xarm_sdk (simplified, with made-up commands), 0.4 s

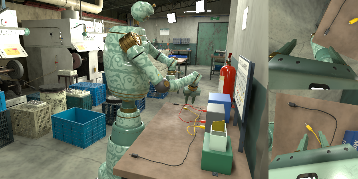R 443 55 69, -7 37 -93, 98 21 1, 36. L 308 245 116, 0 0 -100, 0 -100 0, 110. Base. Camera 284 -1446 510, -16 96 -23, 99 16 0
right.set_servo_cartesian([442.9, 55.3, 69.2, 179.7, -22.2, 102.1])
right.set_gripper_position(279)
left.set_servo_cartesian([308.4, 245.4, 116.0, -180.0, 0.0, 0.0])
left.set_gripper_position(850)
base.move(0.0, 0.0, 0.0)

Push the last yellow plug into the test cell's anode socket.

right.set_servo_cartesian([431.9, 70.3, 66.4, 179.8, -21.2, 119.4])
left.set_servo_cartesian([308.4, 245.5, 116.0, -180.0, 0.0, 0.0])
